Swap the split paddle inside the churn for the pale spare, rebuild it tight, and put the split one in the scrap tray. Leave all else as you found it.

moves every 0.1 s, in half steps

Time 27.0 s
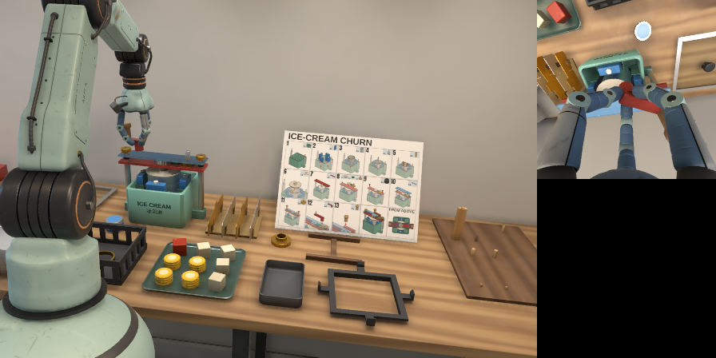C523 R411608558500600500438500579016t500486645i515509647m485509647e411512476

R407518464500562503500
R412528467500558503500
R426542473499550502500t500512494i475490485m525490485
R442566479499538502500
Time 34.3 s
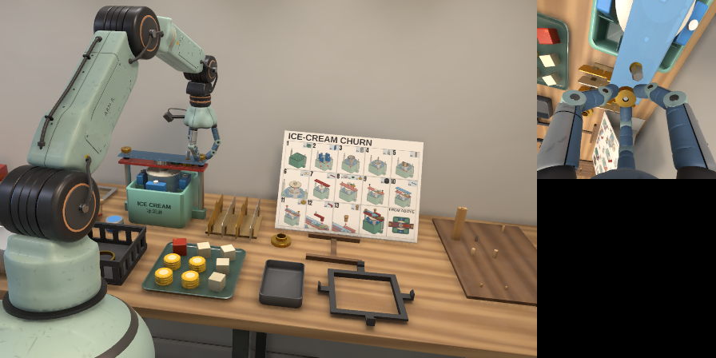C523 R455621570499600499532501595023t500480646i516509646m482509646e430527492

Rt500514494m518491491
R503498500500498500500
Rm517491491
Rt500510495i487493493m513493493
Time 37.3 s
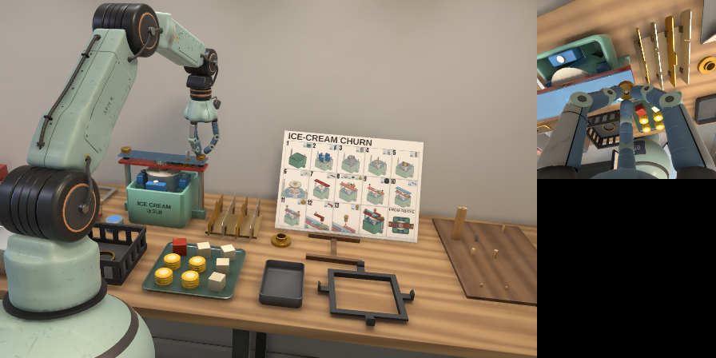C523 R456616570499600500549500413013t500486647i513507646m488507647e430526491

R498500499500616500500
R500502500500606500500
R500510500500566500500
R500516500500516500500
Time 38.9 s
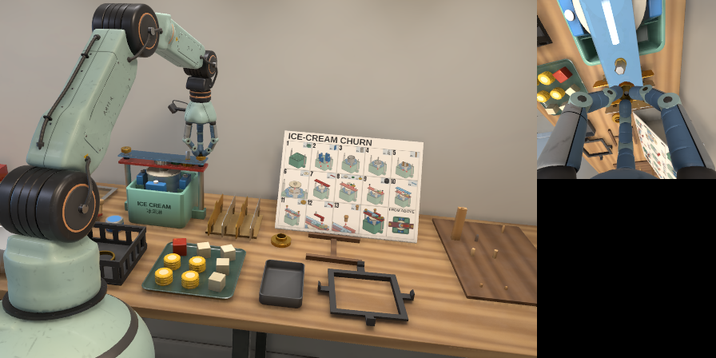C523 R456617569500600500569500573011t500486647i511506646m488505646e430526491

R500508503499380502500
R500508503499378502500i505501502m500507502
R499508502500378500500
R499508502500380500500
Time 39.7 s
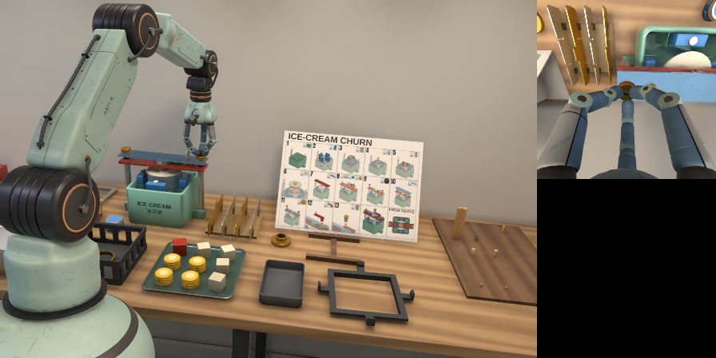C523 R456617570499600500414499550012t500486647i512507646m490508646e430526491

R499508502498380499500
R499508502498378499500m496505502
R500508500499378502500m495504502
R501510498499380502500i505501502
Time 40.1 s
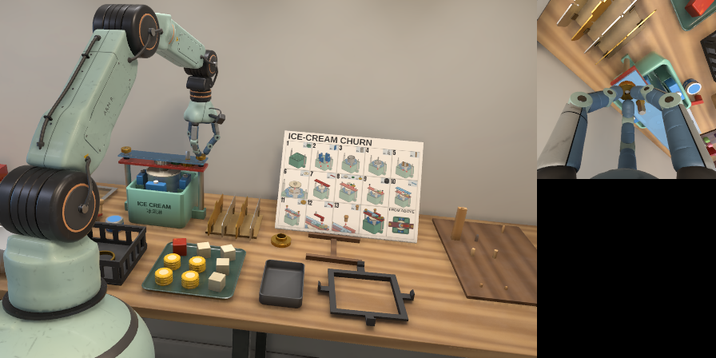C523 R456617570499600499407499463013t500486647i512508646m489509646e430527491

R500508500500378500500m495503502
R500508500500388500500
R500500500500428500500i506500502m495502502
R501492498
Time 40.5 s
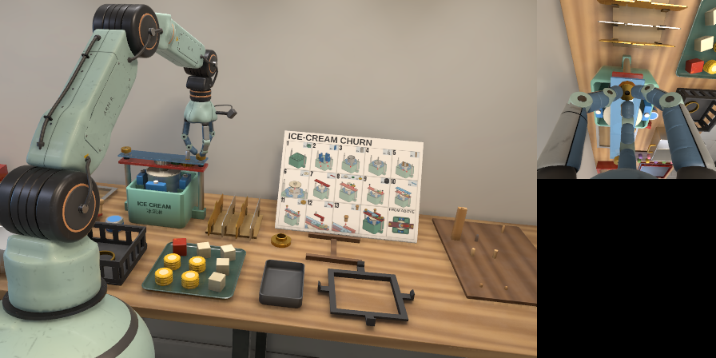C523 R456617570499600499447499415017t500486647i515508648m486511648e430527491

R500492500500494500500m497500501
Ri499500499m502497499
Ri496499499
Ri496499499m503497499
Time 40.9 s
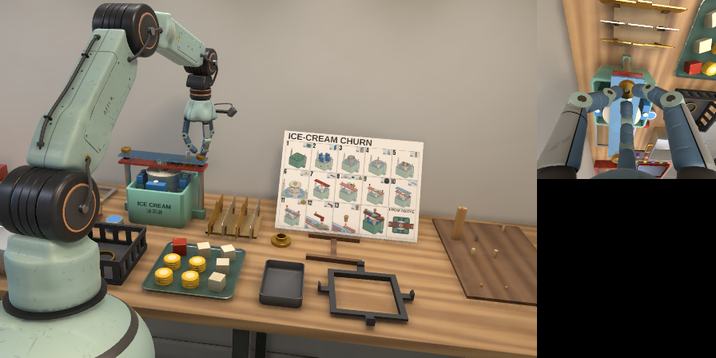C523 R456616570499600499448499414016t500486647i515508647m486508647e430526491

R500500500500508500500
R500500500500550500500
R500500500500594500500
R500500500500612500500
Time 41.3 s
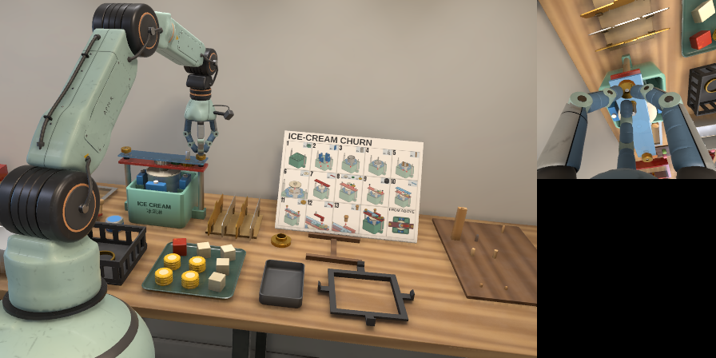C523 R456616570499600500415499448013t500486647i513507647m487507647e430526491

R500500500500618500500
R500500500498618499500
R500500500498618499500
R500500500500618500500
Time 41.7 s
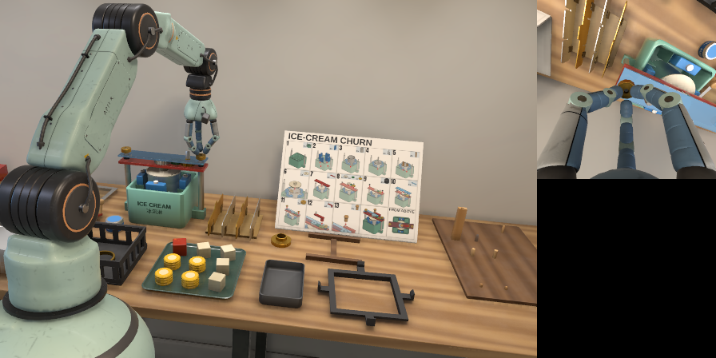C523 R455616570499600499406500534013t500486647i513507647m487507647e430526491

R500500500501618498500
R501500498500618500500
R500500500500618500500
R502500501500620500500
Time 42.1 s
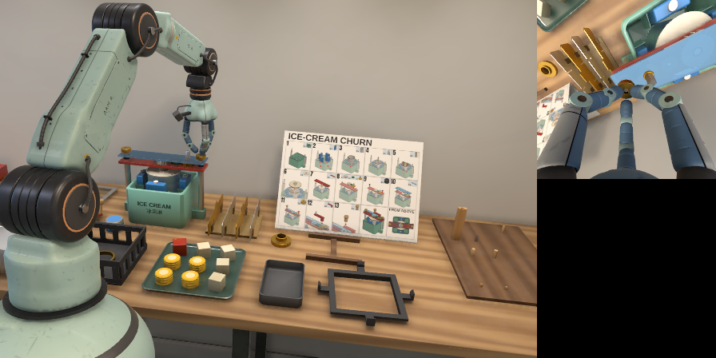C523 R456616570499600499468500595013t500486647i513507647m487507647e430526491

R500500500500618500500
R500500500500620500500
R500500500500620500500
R500500500500618500500
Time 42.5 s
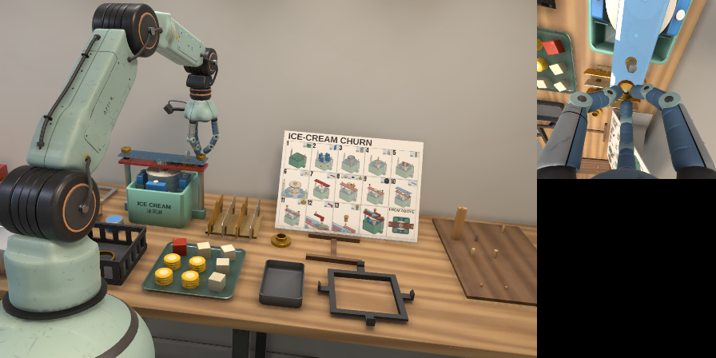C523 R456616570499600499555501584013t500486647i513507647m487507647e430526491

R500500500500616500500
R500500500501620498500
R500500500501620498500
R500500500500618500500
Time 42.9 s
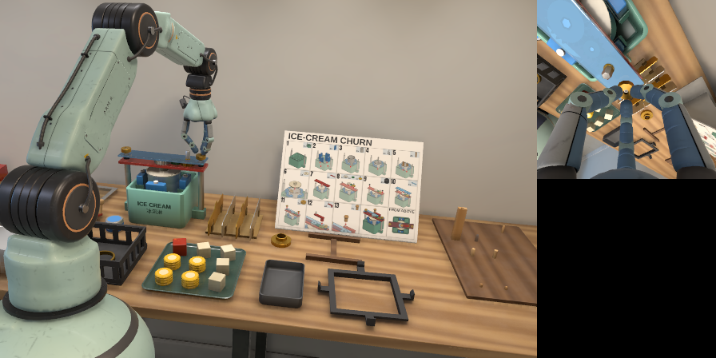C523 R456616570499600500600501510013t500486647i513507647m487507647e430526491

R500502500500618500500
R500502500500620500500
R500500500500620500500
R500498500500618500500
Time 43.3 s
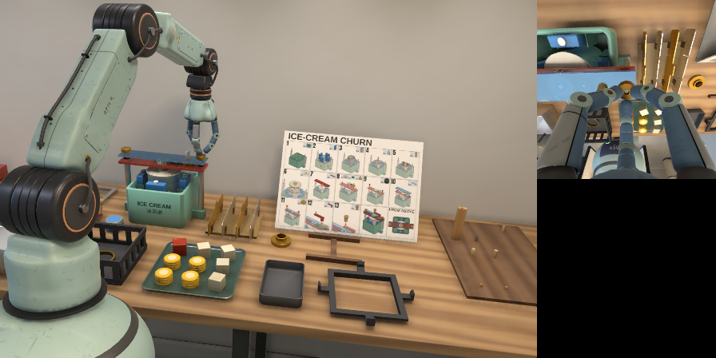C523 R456616570499600499569500428013t500486647i513507647m487507647e430526491

R500500500501618498500
R500500500501616498500
R500502500500610500500
R500510500500570500500
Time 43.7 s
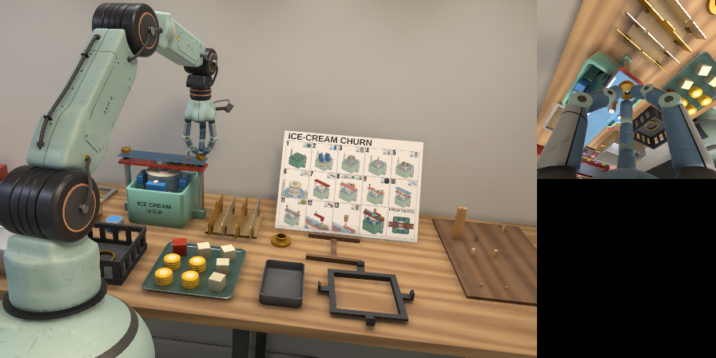C523 R456616570499600500494500400013t500486647i513507647m487507647e430526491

R500516500500518500500
R498512499500454500500
R500510500500404500500
R502508501499384502500m500502500
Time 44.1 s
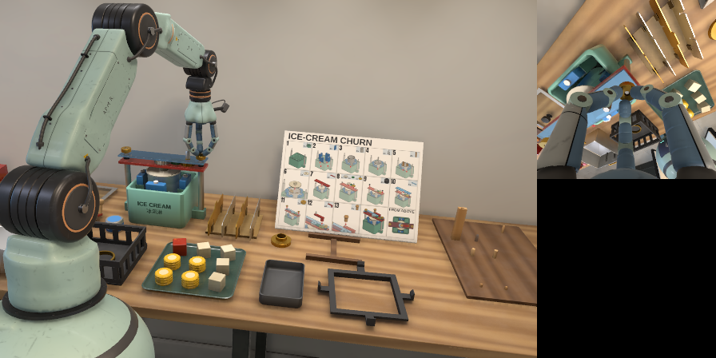C523 R455617569499600500535500406012t500486647i512507646m487505646e430526491

R502508501499378502500m500503500
R500508500500378500500i501500500m501503500
R500508500500378500500m502504501
R500508500500378500500
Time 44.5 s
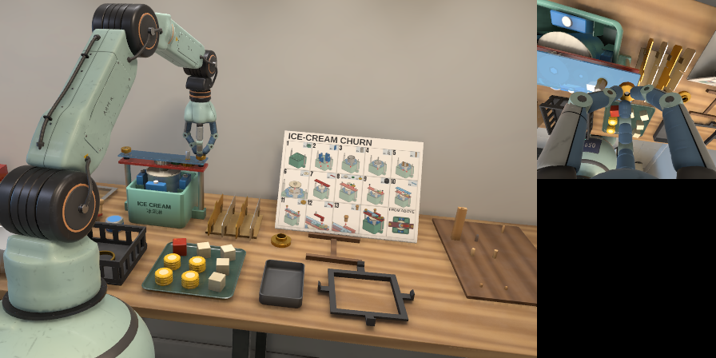C523 R455617569499600500595500470013t500486647i512507646m487505646e430526491

R502508501500378500500
R502508501500380500500i501500501m502505501
R500508503499378502500
R500508503499380502500
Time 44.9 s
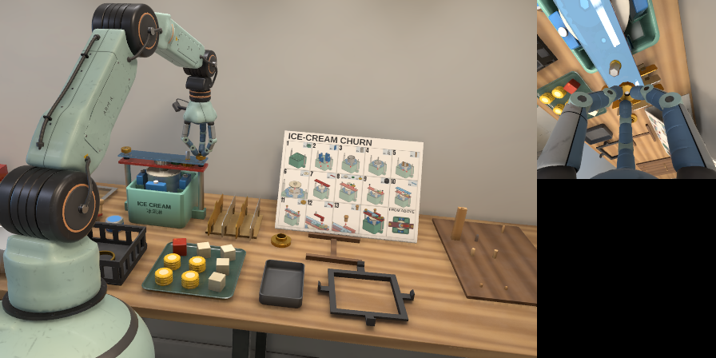C523 R455617569499600499583501556012t500486647i512507646m487506646e430526491

R502508504500380500500m502506501
R500508503500378500500
R500508503499378502500i502501502
R500508500499378502500m499504502
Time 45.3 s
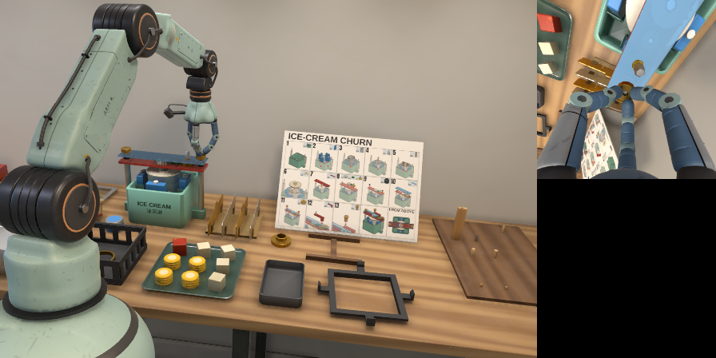C523 R456617570499600500509500600011t500485647i511508646m490509646e430526491

R500508500500378500500i504500502m498503502
R500508500498378499500
R500508500498378499500m496502502
R501508498497378500500i504499502
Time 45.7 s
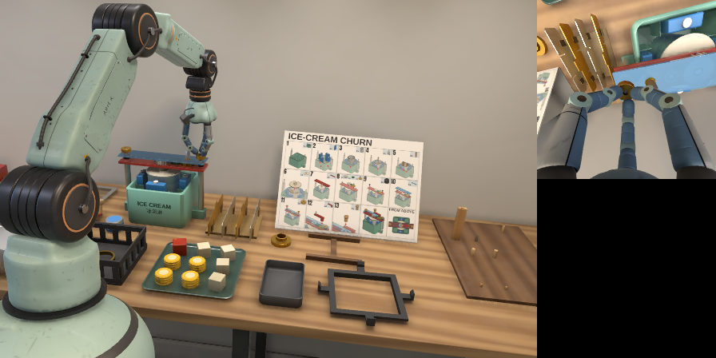C523 R455617570499600500427500568012t500485647i511508646m490509646e430526491

R501508498497378500500i505499502m495501502
R501508498500378500500
R503508500500378500500i505498502m494501502
R503508500498378499500i506497502
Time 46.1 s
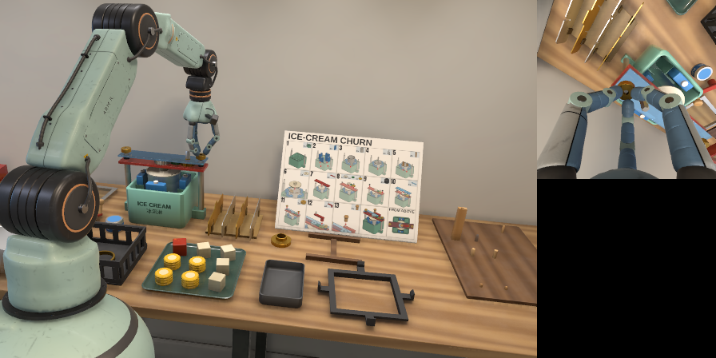C523 R455617570499600500400499496013t500485647i511509647m489509647e430526491

R503508500498380499500m494500502
R503510500500378500500
R503508500500386500500i506496501m499499500
R503500503500428500500m502499499
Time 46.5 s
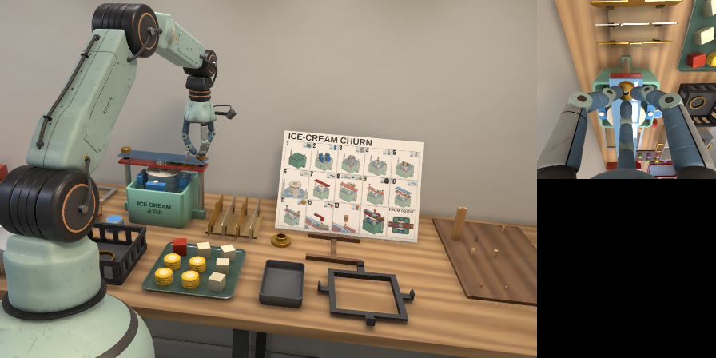C523 R455617569499600499444499417015t500485647i512508646m484508648e430526491

R503492503m503499499
R502492501
R498494499i498501500m502499499
Ri496502499
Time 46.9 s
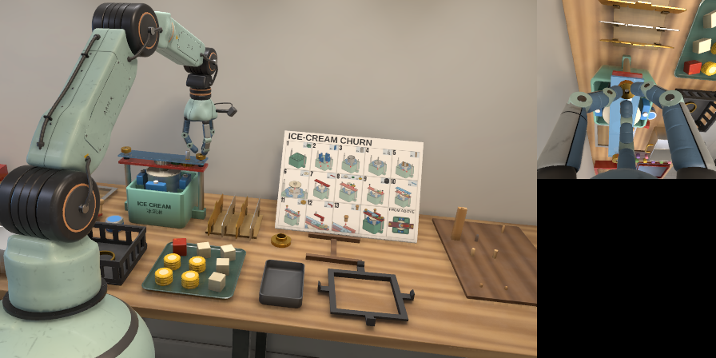C523 R456615569499600499448499415015t500485647i516506647m487507647e430526491

Ri496502499
R502500501500506500500
R502500501500548500500
R500500500500594500500
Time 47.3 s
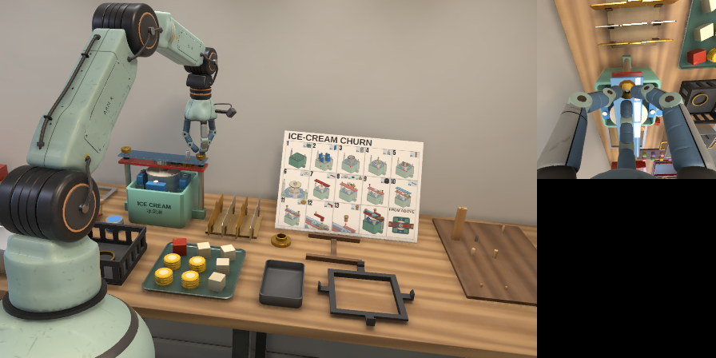C523 R456615570499600499435499424013t500485647i513507647m487507647e430526491

R500500500500614500500
R500500500500618500500
R500500500500620500500
R500500500500618500500
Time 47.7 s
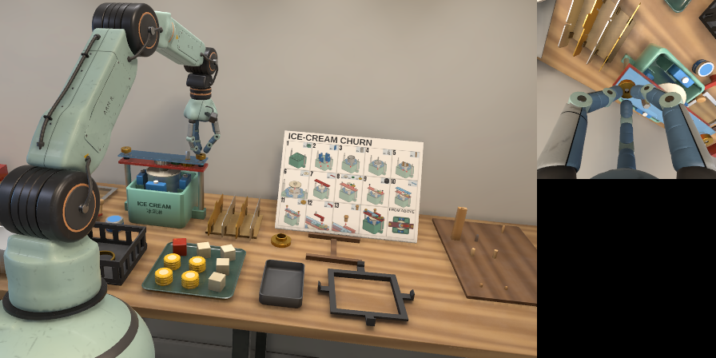C523 R456615570499600500401499512013t500485647i513507647m487507647e430526491

R500500500500618500500
R500502500500620500500
R500502500500618500500
R500500500500618500500
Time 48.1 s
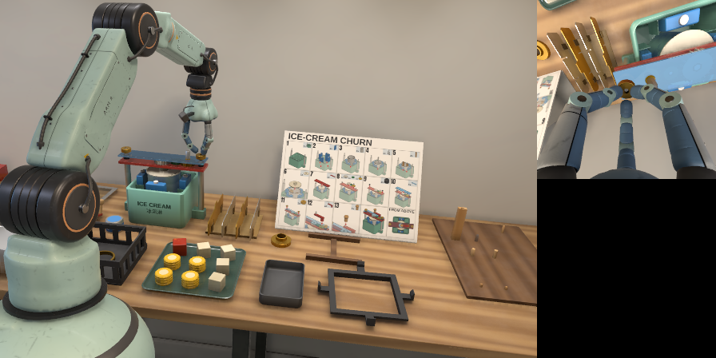C523 R456616570499600500449500586013t500485647i513507647m487507647e430526491

R500500500500618500500
R500500500500618500500
R500500500500618500500
R500500500500616500500
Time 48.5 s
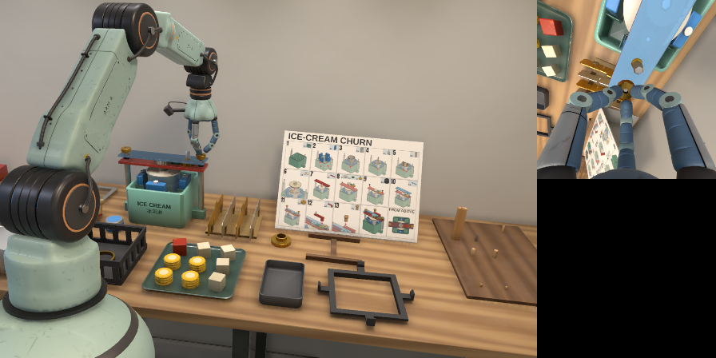C523 R456615570499600500535501594013t500485647i513507647m487507647e430526491

R500500500500618500500
R500500500500618500500
R500500500500620500500
R500500500500618500500
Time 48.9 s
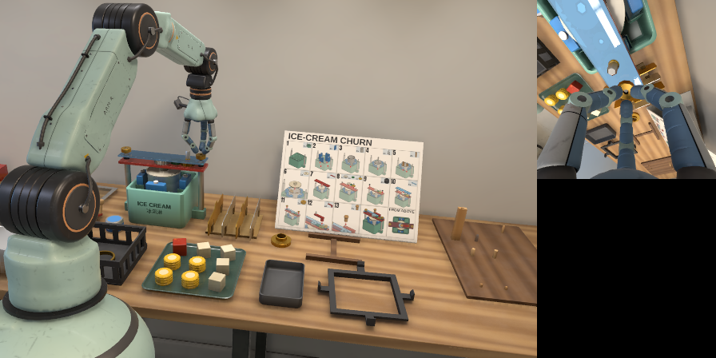C523 R456616570499600499595501532013t500485647i513507647m487507647e430526491

R500500500500620500500
R500500500501620498500
R500500500501618498500
R500500500500618500500
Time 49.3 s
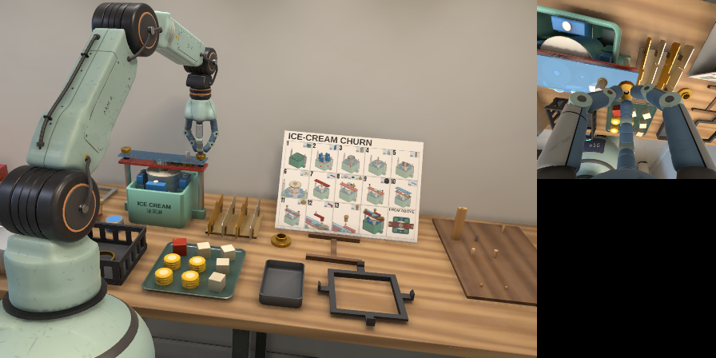C523 R456615570499600500584500445013t500485647i513507647m487507647e430526491

R500500500500618500500
R500500500500618500500
R500500500500618500500
R500502500500610500500
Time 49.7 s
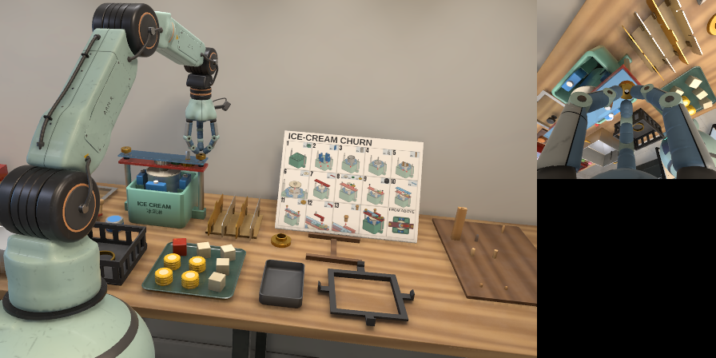C523 R456616570499600499510500401013t500485647i513507647m487507647e430526491

R500510500500568500500
R500516500500516500500
R500512500500454500500
R498508499500406500500
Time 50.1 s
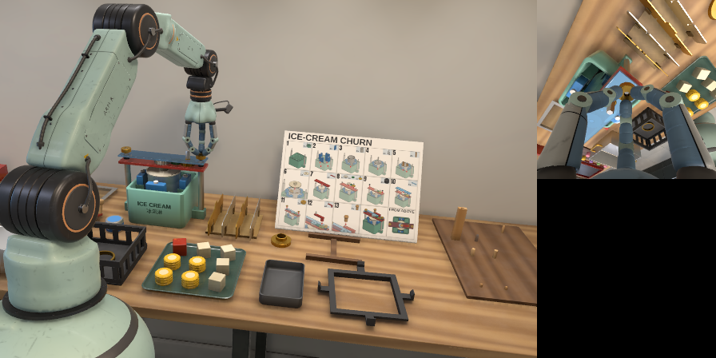C523 R456617569499600500515500401012t500485647i512508646m488506646e430526491

R499508502500386500500
R499508502500378500500m500502501
R500508500500378500500i501499501
R500508500500378500500m499503501
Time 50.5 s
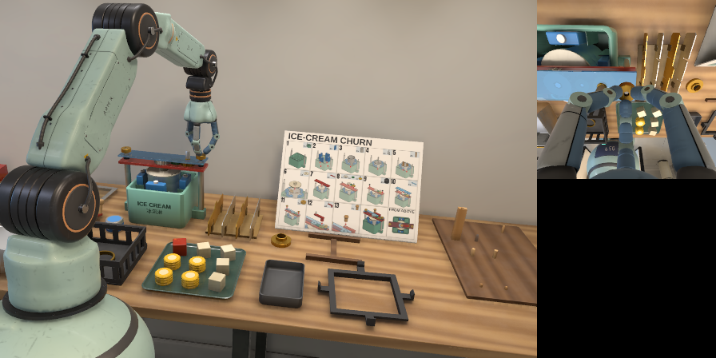C523 R456617569500600500586500449012t500485647i512508646m488506646e430526491

R500508500499378502500
R499508502497378500500
R500508500500380500500m499503502
R500508500499378502500i502499502
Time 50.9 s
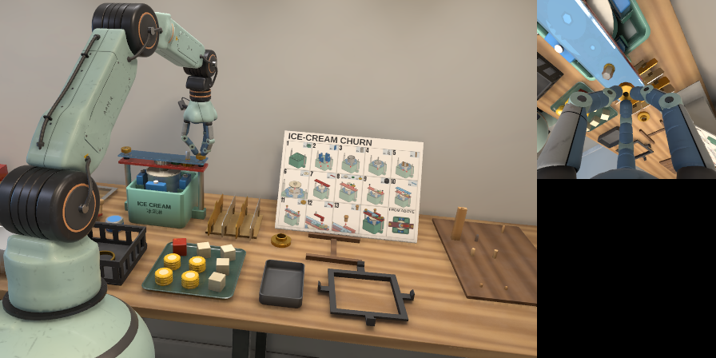C523 R456617570500600500593500536012t500485647i511508646m488506646e430526491

R500508500499380502500i503499502m499504502
R500508500499380502500
R500508500498378499500i503499501
R500508500498378499500i503499501m497504501
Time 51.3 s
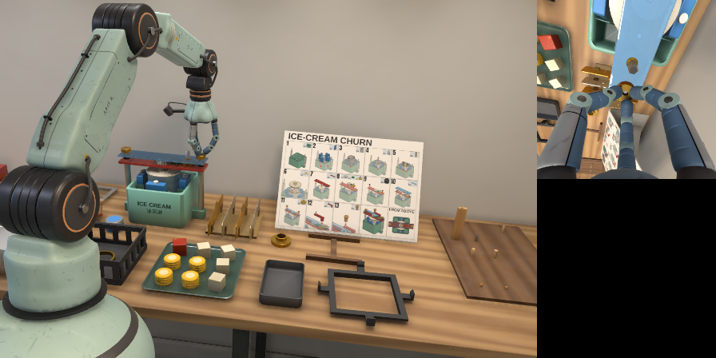C523 R456617570500600500530500595012t500485647i511507646m489507646e430526491

R498508499497380500500i504499501
R501508498497380500500
R501508498499378502500
R501508498499380502500m497502502
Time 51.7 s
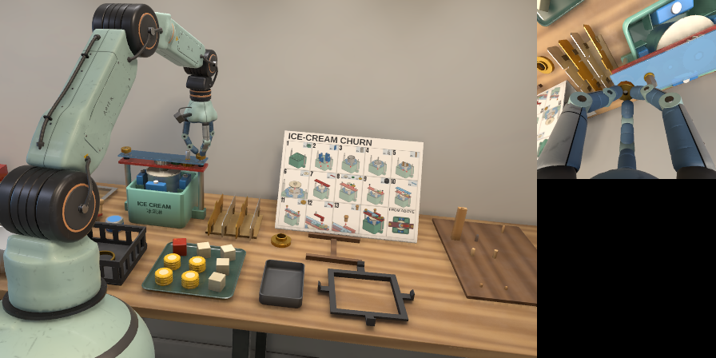C523 R456617570499600500444499583013t500485647i512507646m488509646e430526491

R501508498498380499500
R500508500498378499500m497501502
R500508500500378500500m496501502
R503508500500378500500m496501502
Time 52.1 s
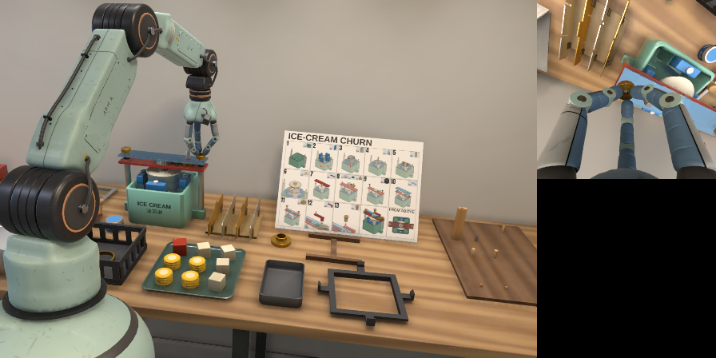C523 R455617570499600500400499508013t500485647i513508646m488508646e430526491

R503508500498378499500m496501502
R503508500498380499500
R503508500500380500500
R503508500500386500500m496500502
